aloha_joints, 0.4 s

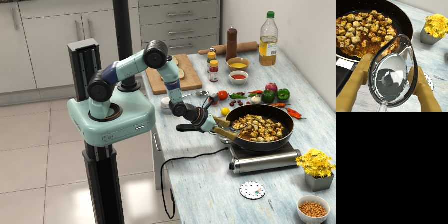R joints -57 50 121 -21 -45 4, 241 384 173, 20 78 -59, 97 -25 0, 62. Torso joints 883. Camera 1400 -407 1173, -75 36 -55, 46 89 -4
[-0.994, 0.879, 2.104, -0.369, -0.792, 0.075, 0.62, 0.883]

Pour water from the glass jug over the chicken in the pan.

[-1.169, 0.776, 1.916, -0.124, -0.337, 0.115, 0.52, 0.883]
